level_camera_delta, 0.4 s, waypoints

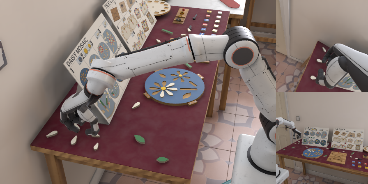R -222 909 949, 13 99 -5, -89 14 43, 16, tips 24 40 154, 24 93 157, 9 62 105, -14 57 94, -30 56 84. Base. Camera 969, -2 61 79, 100 3 0

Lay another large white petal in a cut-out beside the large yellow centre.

R457538515500495502501t500499500i500500500m500500500r500500500l500501499 B500500500
